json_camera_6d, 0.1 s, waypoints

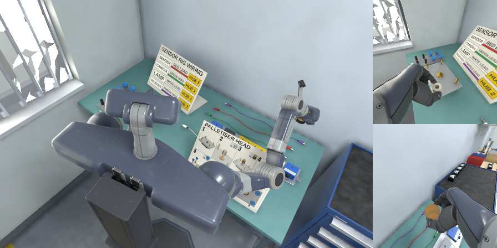R 561 -46 1170, 13 11 99, 96 24 -15, 23, tips 15 20 124, 15 72 125, 6 45 63, -10 43 56, -22 42 51. L -222 -86 1349, 36 22 90, 73 53 -42, 9, tips 15 -29 124, 15 -62 125, 6 -45 63, -10 -43 56, -22 -42 51. Base. Camera 1176, 4 -65 -76
{"right": {"position": [0.561, -0.046, 1.170], "rotation": [0.249, -0.965, 0.076, 0.960, 0.236, -0.150], "gripper": 0.023, "thumb": [0.015, 0.020, 0.124], "index": [0.015, 0.072, 0.125], "middle": [0.006, 0.045, 0.063], "ring": [-0.010, 0.043, 0.056], "little": [-0.022, 0.042, 0.051]}, "left": {"position": [-0.222, -0.086, 1.349], "rotation": [0.576, -0.817, -0.029, 0.733, 0.532, -0.425], "gripper": 0.009, "thumb": [0.015, -0.029, 0.124], "index": [0.015, -0.062, 0.125], "middle": [0.006, -0.045, 0.063], "ring": [-0.010, -0.043, 0.056], "little": [-0.022, -0.042, 0.051]}, "base": [0.000, 0.000, 0.000]}

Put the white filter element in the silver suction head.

{"right": {"position": [0.561, -0.046, 1.170], "rotation": [0.238, -0.968, 0.079, 0.964, 0.225, -0.143], "gripper": 0.008, "thumb": [0.016, 0.040, 0.120], "index": [0.018, 0.051, 0.120], "middle": [0.006, 0.044, 0.063], "ring": [-0.011, 0.042, 0.056], "little": [-0.021, 0.041, 0.051]}, "left": {"position": [-0.222, -0.086, 1.349], "rotation": [0.576, -0.817, -0.030, 0.732, 0.532, -0.425], "gripper": 0.000, "thumb": [0.017, -0.049, 0.118], "index": [0.018, -0.043, 0.118], "middle": [0.006, -0.045, 0.062], "ring": [-0.010, -0.043, 0.056], "little": [-0.022, -0.042, 0.051]}, "base": [0.005, 0.125, -0.009]}
